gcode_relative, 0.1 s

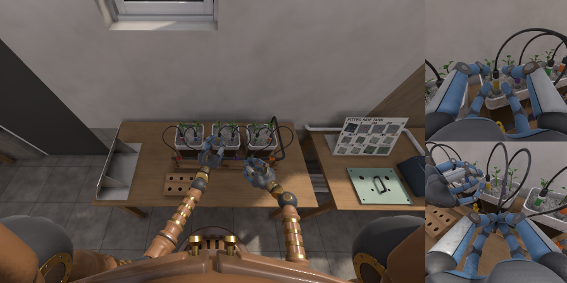R 527 -190 239, 81 47 -34, 15 -73 -67, 5, tips 0 -9 177, 10 4 178, 2 16 175, -13 -4 174. L 657 -24 255, 95 -33 1, -25 -68 69, 43, tips 0 31 179, 31 0 179, -1 -31 179, -32 -1 179. Base. Head 0 57. Camera 103 -1 1116, 54 0 -84, 0 -100 0

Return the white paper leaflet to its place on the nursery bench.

T1 G91 G1 X2.4 Y9.2 Z-1.1 A0.3 B-0.7 C-1.2 S0.0
T2 G91 G1 X-21.2 Y7.4 Z0.3 A0.3 B2.3 C0.7 S41.4
T2 M100 (index) -0.9 0.3 -0.3
